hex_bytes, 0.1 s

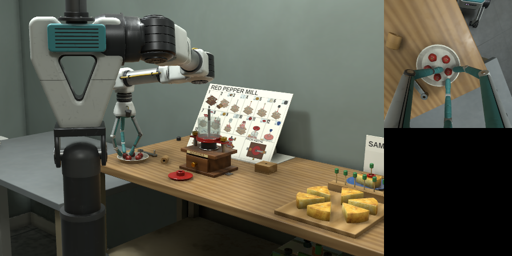R -255 534 1975, 0 100 0, -98 0 21, 30, tips 0 -22 199, 19 11 200, -19 11 199. Base. Camera 566, 0 21 98, 100 -1 0

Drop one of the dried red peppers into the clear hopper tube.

80480181A800800800D27800800800800800800800800800800800800
